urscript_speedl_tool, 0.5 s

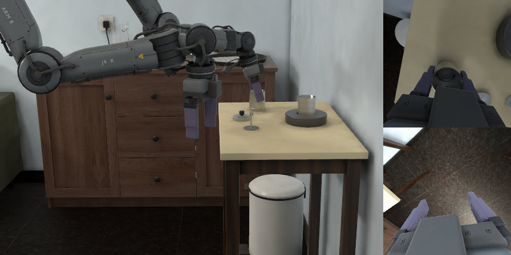R 16 369 1281, 0 100 0, -42 0 -91, 94. L 234 464 2010, 27 96 2, 7 0 -100, 58. Base. Camera 517, -1 28 96, 100 2 0

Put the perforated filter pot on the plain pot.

speedl(in_tool([0.000, 0.000, 0.000, 0.00, 0.00, 0.00]), a=5) # right
rq_move(0) # right
speedl(in_tool([0.080, 0.067, -0.100, 0.00, 0.00, 0.00]), a=5) # left
rq_move(133) # left
set_base([0.000, 0.000, 0.000])
